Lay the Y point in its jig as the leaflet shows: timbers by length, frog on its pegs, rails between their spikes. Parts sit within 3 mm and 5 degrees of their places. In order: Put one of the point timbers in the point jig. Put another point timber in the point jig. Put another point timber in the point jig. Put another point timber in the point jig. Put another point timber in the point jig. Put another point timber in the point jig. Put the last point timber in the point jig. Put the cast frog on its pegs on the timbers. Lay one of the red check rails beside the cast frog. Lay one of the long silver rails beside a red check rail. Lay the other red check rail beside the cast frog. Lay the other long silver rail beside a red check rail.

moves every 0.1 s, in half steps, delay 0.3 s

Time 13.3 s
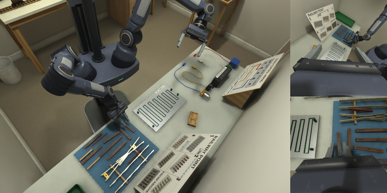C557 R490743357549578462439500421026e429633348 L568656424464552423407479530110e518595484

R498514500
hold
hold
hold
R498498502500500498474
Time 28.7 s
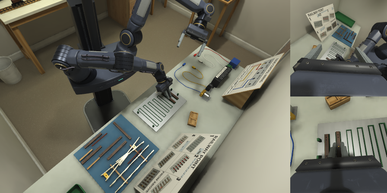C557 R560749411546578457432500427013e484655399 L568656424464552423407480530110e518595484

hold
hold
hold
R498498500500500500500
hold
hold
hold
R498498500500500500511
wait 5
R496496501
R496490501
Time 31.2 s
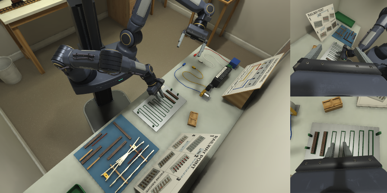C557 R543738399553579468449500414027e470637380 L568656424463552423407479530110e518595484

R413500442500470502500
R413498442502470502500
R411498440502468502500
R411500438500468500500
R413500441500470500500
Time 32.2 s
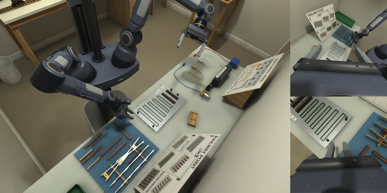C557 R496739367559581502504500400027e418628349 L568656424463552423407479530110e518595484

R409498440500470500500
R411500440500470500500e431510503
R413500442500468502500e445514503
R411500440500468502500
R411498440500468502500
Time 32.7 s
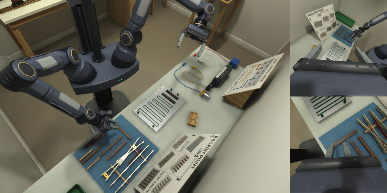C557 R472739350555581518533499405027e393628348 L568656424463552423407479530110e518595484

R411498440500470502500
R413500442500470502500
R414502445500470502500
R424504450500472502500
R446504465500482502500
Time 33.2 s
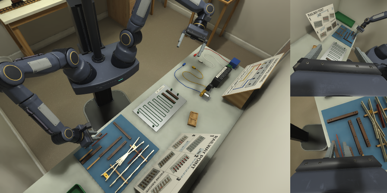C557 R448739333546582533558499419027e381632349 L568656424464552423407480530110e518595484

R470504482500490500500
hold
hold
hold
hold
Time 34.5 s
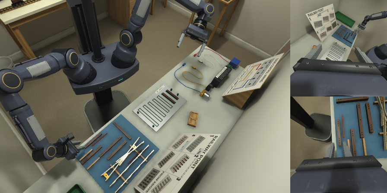C557 R431740322538583542574500432027e379638347 L568656424464552423407480530110e518595484

R520530521
R507526509
R500520502
R500514502
R500506500
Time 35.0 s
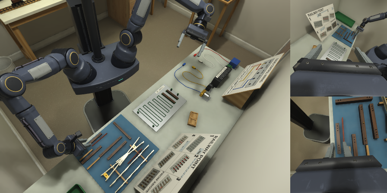C557 R437747328538583542574500432027e380641344 L568656424464552423407479530110e518595484

hold
hold
R498498502498500500473
hold
hold
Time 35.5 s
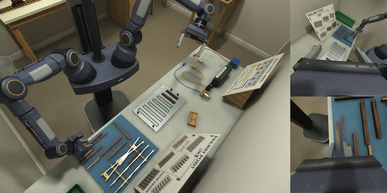C557 R437750328538583541574500432027e381644343 L568656424464552423407480530110e518595484

R500500502
hold
hold
hold
hold
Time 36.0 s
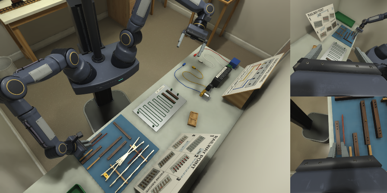C557 R437750328538583541574499432013e381643343 L568656424464552423407480530110e518595484

R501490504
R507478507500504500500
R529456522500512500500
R552442539500520500500
R572448555500528500500
R581468563500534500500
R586486565500536500500
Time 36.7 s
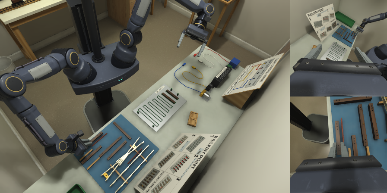C557 R440746330540583539571500429013e381639345 L568656424464552423407480530110e518595484

R590494568500538500500
R586498567500538498500
R586498567500536498500
R588498568500536500500
R588498566500536500500
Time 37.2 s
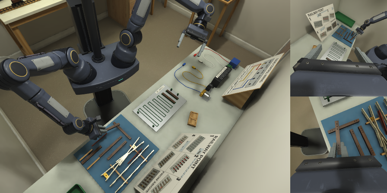C557 R462738346549583525546500411013e389627350 L568656424464552423407480530110e518595484

R586498565500538500500
R586498565498538500500
R586498565498536500500e621496528
R586498565500536498500e624498540
R586498565500538498500e622500554
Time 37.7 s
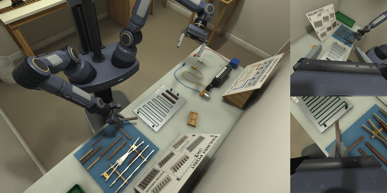C557 R486738364555583508513500401013e411625350 L568656424464552423407480530110e518595484

R586498565498538500500e618504567
R586498567498536500500e613504579
R584498565500536500500
R584498567500536500500
R584498565498536500500
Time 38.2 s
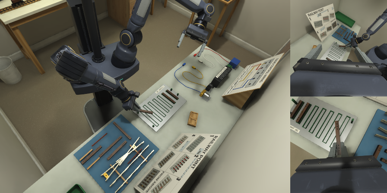C557 R510738381555583488479500402013e443624362 L568656424464552423407479530110e518595484

R584502567498536498500
R578510564500536498500
R575524562502534500500
R562538550500528500500
R538534533500516498500
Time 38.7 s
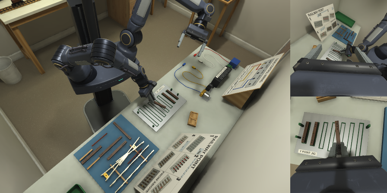C557 R533739398548583470448499415013e467628386 L568656424464552423407480530110e518595484

R516522514500508498500
R504508502
hold
R498498500
hold
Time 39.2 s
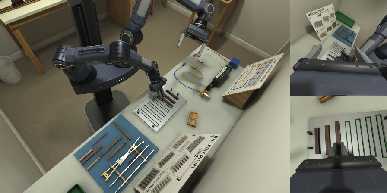C557 R547746410540583461431499428013e480641399 L568656424464552423407479530110e518595484

hold
hold
R496498499
R494498499
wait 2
R498498500
hold
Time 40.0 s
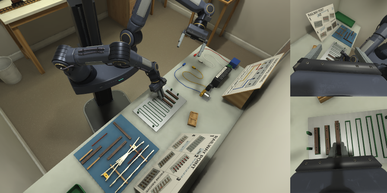C557 R547747409540583461431500428013e480642399 L568656424464552423407479530110e518595484

R498500502
R498504502
R498508502
R498512502
R498510502
R498508502
R498504500500498500500
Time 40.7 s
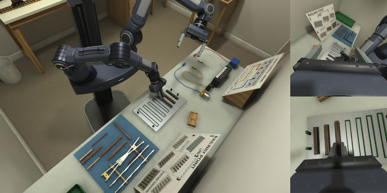C557 R547748409540583461431499428013e480643399 L568656424464552423407479530110e518595484

R498504500
hold
hold
R496504499
hold
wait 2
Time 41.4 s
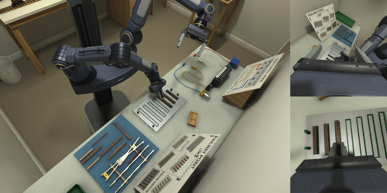C557 R547750409541583461431500427013e481644400 L568656424464552423407479530110e518595484

hold
R496504501
R494504501
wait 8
R498498500500500500500
hold
hold
hold
R498498502500500500511
hold
hold
hold
hold
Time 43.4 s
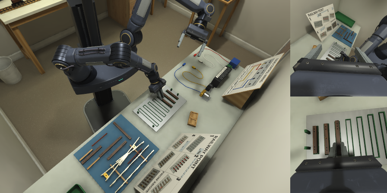C557 R547749409541583461432500427013e481643400 L568656424464552423407479530110e518595484

R496494499
R494486499
R481468490500506500500
R467448474498514500503
R448450453498524500500
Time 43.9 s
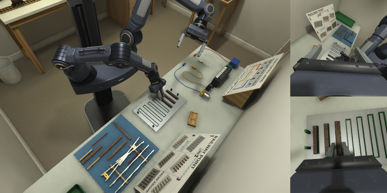C557 R547749410541583461432500427024e481643400 L568656424464552423407479530110e518595484

R430468435498534498500
R419484423498540498500
R419494425498540498500
R417498425498538500500
R415500423498540500500
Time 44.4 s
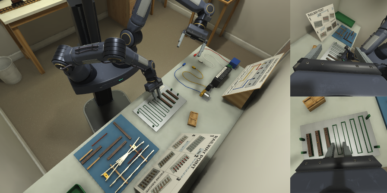C557 R536740400534582454420500440027e474633395 L568656424463552423407479530110e518595484

R415500423498540500500
R417498425498540500500
R417498425496540499500
R419498427496540499500
R415500427498540502500
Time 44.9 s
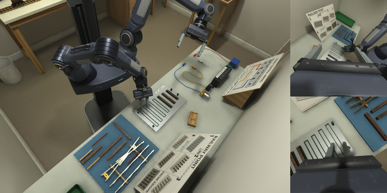C557 R515739380517581444404500472027e467628387 L568656424464552423407479530110e518595484

R417498425498538502500
R419498427498538500500
R415498425498540500500
R417498427498538500500
R418500429498538502500
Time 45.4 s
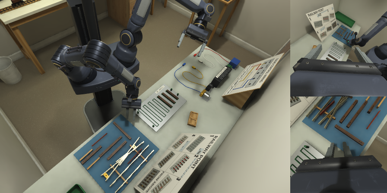C557 R493739360495580440400500508027e459625377 L568656424464552423407479530110e518595484

R418498429498538502500
R419498427498540502500
R420500429498538502500
R422502432498536502500
R436502446498530500500
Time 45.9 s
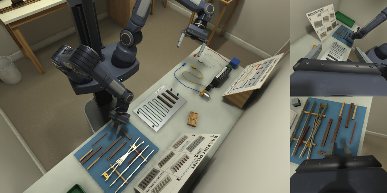C557 R471739340473579444410500543027e449624367 L568656424464552423407479530110e518595484

R460502465498518500500
R480502483498508500500
hold
hold
R498500502500500500500
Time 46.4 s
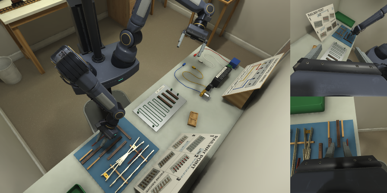C557 R453739324458578453426500567027e441626359 L568656424464552423407480530110e518595484

R498500500
R496502498
R489510491
R482520482
R475528473
R473532472500498500500
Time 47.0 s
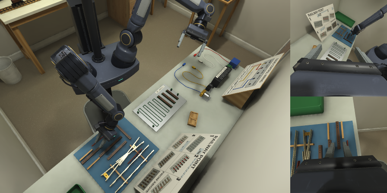C557 R453740323457578454427500568027e440626359 L568656424464552423407479530110e518595484

R482530484
R493526495
R498520500
R500512500
hold
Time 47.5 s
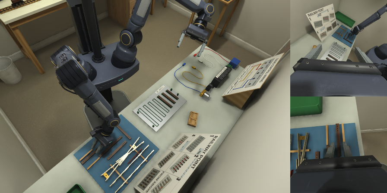C557 R448747317457578453426500568027e440631355 L568656424464552423407480530110e518595484

R498500502
R498500502500500500473
hold
R498498500
hold
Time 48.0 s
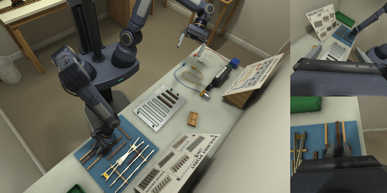C557 R448751317457578453426500567027e441634354 L568656424464552423407480530110e518595484

hold
hold
hold
hold
R500490502
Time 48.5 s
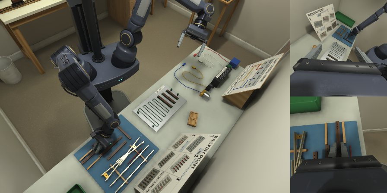C557 R448751317457578453426500567013e441634354 L568656424464552423407480530110e518595484

R505476507500498500500
R523454525500488500500
R543438544500476500500
R561438558500468500500
R570450565500466500500
R578470570500462500500
R577488572500462500500
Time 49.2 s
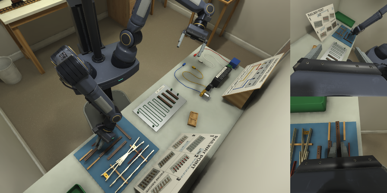C557 R453742322462578450420500560013e441626359 L568656424464552423407480530110e518595484

R579498575500460500500
R579500575500460500500
R579500575500460500500
R579498575500460498500
R579500577500460498500
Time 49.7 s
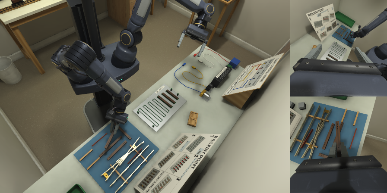C557 R474735341481577440404500530013e448620370 L568656424464552423407479530110e518595484

R577500574500462500500
R579500575500460500500e531512528
R579498573500460500500
R579498575500460498500
R581498577500460498500
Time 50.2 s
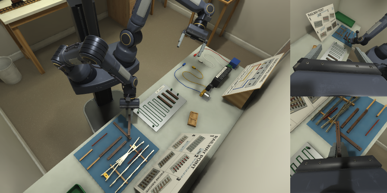C557 R496735361504577437400500493013e459622380 L568656424464552423407479530110e518595484

R579500577500460500500
R579502577500460500500
R579510577502460498500
R577524574502460498500
R568540565500464500500
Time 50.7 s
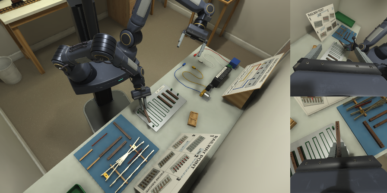C557 R518735381527577442410499457013e466625389 L568656424464552423407480530110e518595484

R559550560500468500500
R537542539500480498500
R516526518500492498500
R501510504
hold
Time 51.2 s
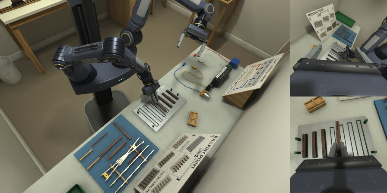C557 R538743399544578455429499430013e476635396 L568656424464552423407479530110e518595484

R496498498500500500500
hold
hold
R498502500
R498506500
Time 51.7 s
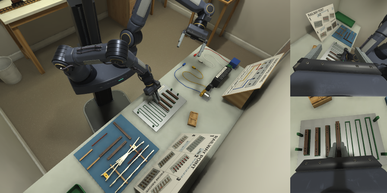C557 R540747402546577457432500427013e478638397 L568656424464552423407479530110e518595484

R498510500
R498512500
R496510499
R496506501
R496504499
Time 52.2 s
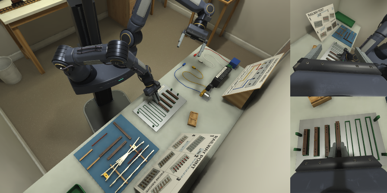C557 R540748401546578457432500427013e478639397 L568656424464552423407479530110e518595484

hold
R496500499500498500500
hold
hold
R498498500500500500500
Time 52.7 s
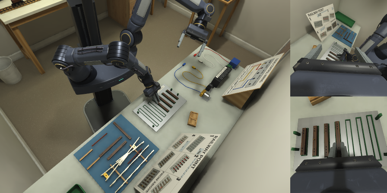C557 R540750401546578457432500427013e479640398 L568656424464552423407479530110e518595484

hold
hold
hold
R498498500500500500511
hold
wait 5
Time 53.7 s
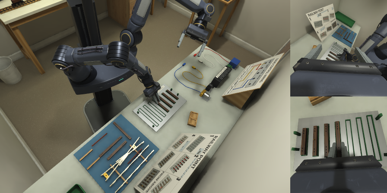C557 R540750401546578457432500427022e479640397 L568656424464552423407479530110e518595484

R496492501
R496482499
R489462489500506500500
R479446475500516500503
R465450457498526500500
R455468442498534500500
R448486433500538500500
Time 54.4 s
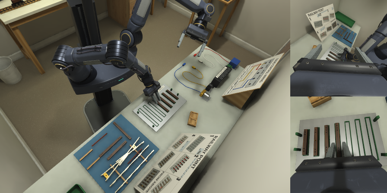C557 R539746400546578457431500428024e477637396 L568656424464552423407479530110e518595484

R448494431500540500500
R446498431500540500500
R446500433500540500500
R448498435498538500500
R450498435498538500500
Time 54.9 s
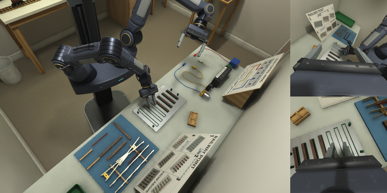C557 R528739385531577445412500452027e471631391 L568656424464552423407479530110e518595484

R448500433500540500500
R448498435500540500500
R446498433500540500500
R448498435498538500500
R448500433498540500500
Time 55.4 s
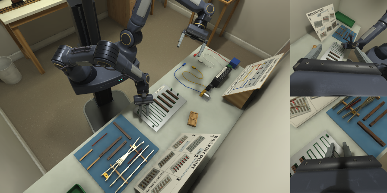C557 R515739367509577437401500486027e468630384 L568656424464552423407479530110e518595484

R448498437500538500500
R448498435500538500500
R448498435500538500500
R448498435500538500500
R448498435500540500500
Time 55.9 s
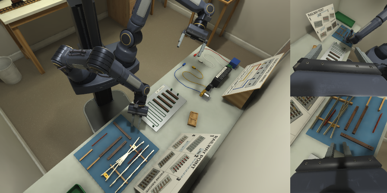C557 R501739349486577438403500523027e463631375 L568656424464552423407479530110e518595484

R450500437498540500500
R451502439498536500500
R460502453500528500500
R474504470500518500500
R488502486
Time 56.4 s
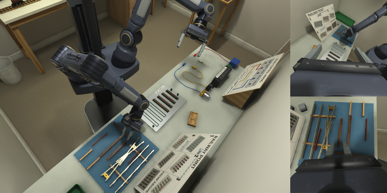C557 R488739332465577447417500556027e457634366 L568656424464552423407480530110e518595484

R495500495500502500500
hold
hold
R491508493
R482520482
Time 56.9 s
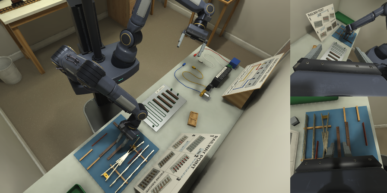C557 R482740325457577453426500567027e455637362 L568656424464552423407479530110e518595484

R475528473
R473530472500502500500
R480530481
R491528493
R496522499
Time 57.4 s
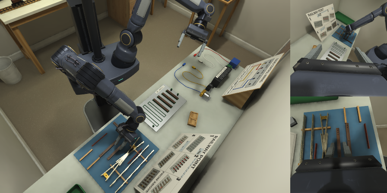C557 R479744321457577453426500567027e454639360 L568656424464552423407479530110e518595484

R498514500
hold
hold
R498498502500500500473
hold
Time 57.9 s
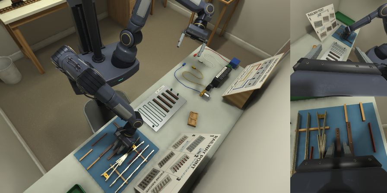C557 R477750318456577453427500568027e455644358 L568656424464552423407479530110e518595484

hold
hold
hold
hold
hold
hold
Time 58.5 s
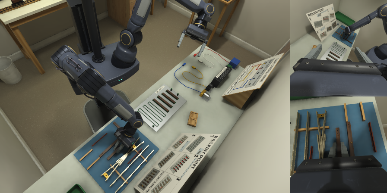C557 R477751319456577453427500568013e455644358 L568656424464552423407479530110e518595484

R498490502
R501476506500496500500
R516454520500486500500
R530436536498476500500
R542436550500468500500
R549448559500464500500
R551472559500462500500
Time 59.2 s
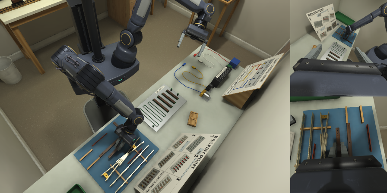C557 R479744321460577450422500563013e454640360 L568656424464552423407479530110e518595484

R553490561500460500500
R551498561500460500500
R549498561500462500500
R551500561500462498500
R553500561500460498500
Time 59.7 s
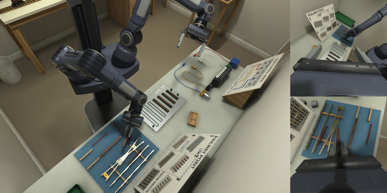C557 R493735337479576439405500532013e456629369 L568656424464552423407479530110e518595484

R551500561500460500500
R552498563500460500500
R552498563500460500500
R553498561500460500500
R552500563500460500500
